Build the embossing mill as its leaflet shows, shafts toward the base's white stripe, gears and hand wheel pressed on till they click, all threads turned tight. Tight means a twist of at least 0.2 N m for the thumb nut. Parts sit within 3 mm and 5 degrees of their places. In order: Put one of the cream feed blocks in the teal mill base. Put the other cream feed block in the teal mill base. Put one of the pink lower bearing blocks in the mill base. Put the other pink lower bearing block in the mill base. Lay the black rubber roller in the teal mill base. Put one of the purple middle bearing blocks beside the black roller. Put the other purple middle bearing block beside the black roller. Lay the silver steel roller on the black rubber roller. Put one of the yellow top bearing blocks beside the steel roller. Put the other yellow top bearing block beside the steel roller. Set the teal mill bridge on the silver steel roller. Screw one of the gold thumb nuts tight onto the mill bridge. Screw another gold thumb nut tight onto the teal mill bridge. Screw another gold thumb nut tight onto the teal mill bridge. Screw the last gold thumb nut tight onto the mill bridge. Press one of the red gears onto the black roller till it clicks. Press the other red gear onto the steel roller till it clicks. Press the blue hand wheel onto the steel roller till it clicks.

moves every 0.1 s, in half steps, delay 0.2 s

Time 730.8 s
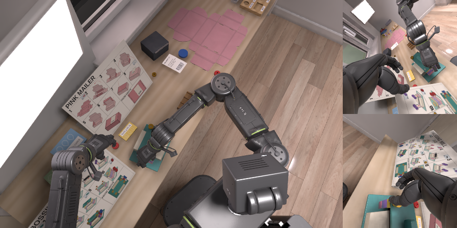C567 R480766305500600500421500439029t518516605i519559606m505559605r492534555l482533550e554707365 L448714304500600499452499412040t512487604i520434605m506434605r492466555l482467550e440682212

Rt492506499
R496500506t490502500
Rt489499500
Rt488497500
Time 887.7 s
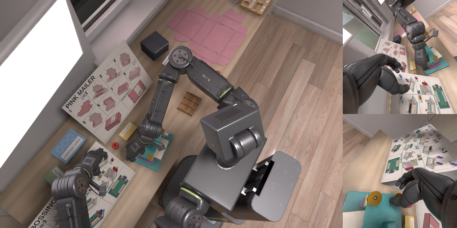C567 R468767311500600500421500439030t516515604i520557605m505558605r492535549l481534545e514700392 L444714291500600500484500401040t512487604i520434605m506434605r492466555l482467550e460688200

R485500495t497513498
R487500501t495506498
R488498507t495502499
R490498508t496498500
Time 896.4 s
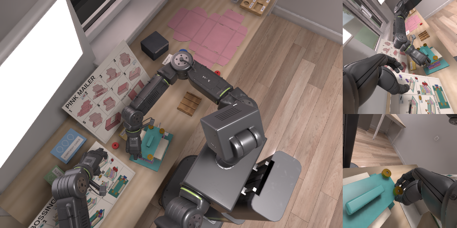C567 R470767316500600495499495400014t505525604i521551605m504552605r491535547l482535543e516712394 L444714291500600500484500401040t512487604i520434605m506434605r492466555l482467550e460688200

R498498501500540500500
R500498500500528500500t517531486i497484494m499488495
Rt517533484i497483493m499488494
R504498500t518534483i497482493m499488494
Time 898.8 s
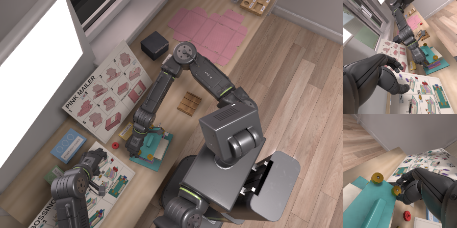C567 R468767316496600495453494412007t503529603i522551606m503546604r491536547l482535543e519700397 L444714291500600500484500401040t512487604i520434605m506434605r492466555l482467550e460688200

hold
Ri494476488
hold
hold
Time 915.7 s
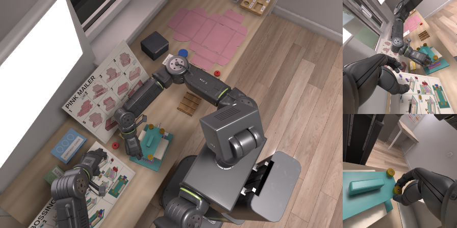C567 R469767316502600495530494405017t511524604i520553605m509554605r492533551l482533546e512713389 L444714291500600500484500401040t512487604i520434605m506434605r492466555l482467550e460688200

hold
R503498501
R500498500501506502500t510534483m503483492r500501499l500501499
R499498498501520502500
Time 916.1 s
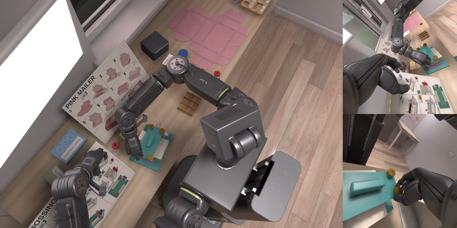C567 R470767316502600495530494405016t509524604i518553605m500553604r492533549l482534544e512713389 L444714291500600500484500401040t512487604i520434605m506434605r492466555l482467550e460688200

R502496499498530501500
R503498501498538501500
R503498501498540501500t504534483r500501499e521484524
R503498501500540500500
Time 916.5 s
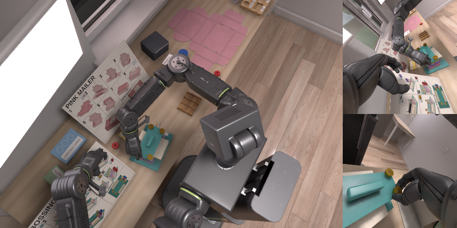C567 R470767316501600494519494402016t514525604i519553605m506554605r492534548l482535543e514713391 L444714291500600500484500401040t512487604i520434605m506434605r492466555l482467550e460688200

R501498502500532500500i498482493m498482491
hold
R498498501498508501500
hold
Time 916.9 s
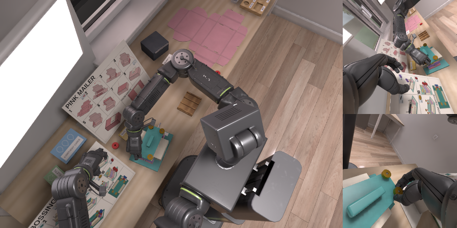C567 R470767316500600494497494400015t510525604i519552605m504555605r492535547l482535543e517710395 L444714291500600500484500401040t512487604i520434605m506434605r492466555l482467550e460688200

hold
hold
R498498501501512502500t509533483r499501499
R498498501501522502500
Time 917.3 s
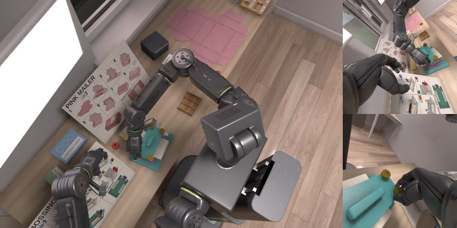C567 R470767316500600494496494400015t510525604i519552605m503554605r492535547l482535543e517710395 L444714291500600500484500401040t512487604i520434605m506434605r492466555l482467550e460688200

R498498501501520502500
hold
R498498501500504500500
hold
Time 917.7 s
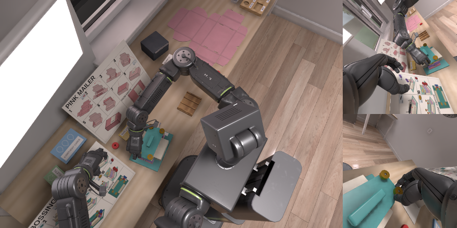C567 R470767316499600494486494401015t510525604i519552605m503554605r491536547l482535543e518708396 L444714291500600500484500401040t512487604i520434605m506434605r492466555l482467550e460688200

hold
R498498501500512500500
R498498501500522500500
R498498501500520500500
hold
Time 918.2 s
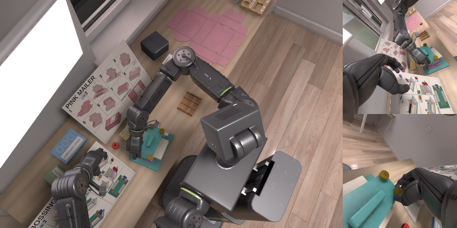C567 R470767316499600494483494402015t510525604i519552605m503554605r491536547l482535543e518708396 L444714291500600500484500401040t512487604i520434605m506434605r492466555l482467550e460688200

Rt511533484m502481490
R498498501501502502500
hold
Rt509533483i498482492m505485492
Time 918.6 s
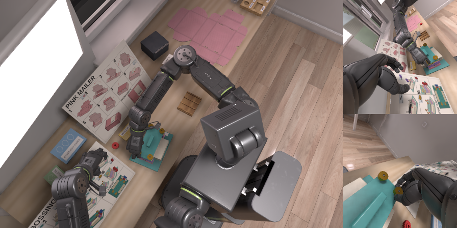C567 R470767316499600494476494403014t509525604i519552605m500552604r491536547l482535543e519706397 L444714291500600500484500401040t512487604i520434605m506434605r492466555l482467550e460688200

R498498501500504500500
R500498500500512500500e500482500
R504498500500520500500m498483490
R508498499501518502500
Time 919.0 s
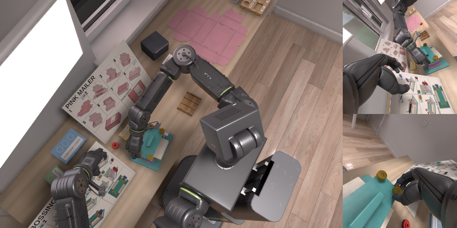C567 R469767316498600494475494403015t514525604i522553605m507553604r491536547l482535543e519706397 L443714291500600500484500401040t512487604i520434605m506434605r492466555l482467550e460688200

hold
Ri495481491m505487493
hold
hold
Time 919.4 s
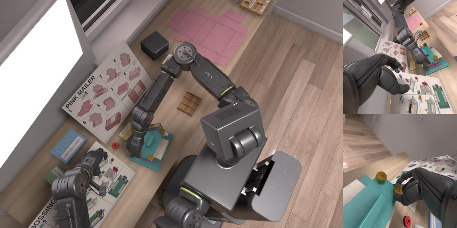C567 R470767316497600495466494406013t511526604i521552605m500550603r491536547l482535543e519702397 L444714291500600500484500401040t512487604i520434605m506434605r492466555l482467550e460688200

hold
R502498499500512500500
R504498498500520500500
R504498498498518501500
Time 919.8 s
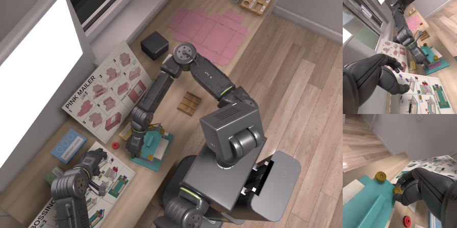C567 R469767316497600495466494406015t512525604i520554605m504552604r491536547l482535543e519702397 L444714291500600500484500401040t512487604i520434605m506434605r492466555l482467550e460688200

hold
R504498500500504500500
hold
hold
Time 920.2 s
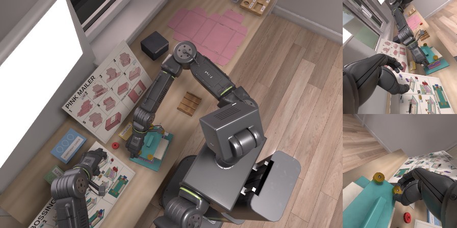C567 R469767316497600494458494410015t512525604i518554605m505552604r491536547l482535543e519699397 L443714291500600500484500401040t512487604i520434605m506434605r492466555l482467550e460688200

R506498500500512500500
R506498500500520500500e498476494
R506498498498518501500
hold
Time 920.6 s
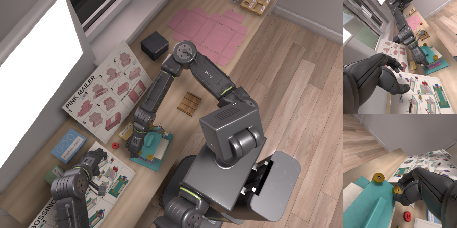C567 R469767316497600495454494411015t512525604i518554605m505552604r491536547l482535543e519698397 L444714291500600500484500401040t512487604i520434605m506434605r492466555l482467550e460688200

R506498498500504500500
R506498500500502500500
hold
hold
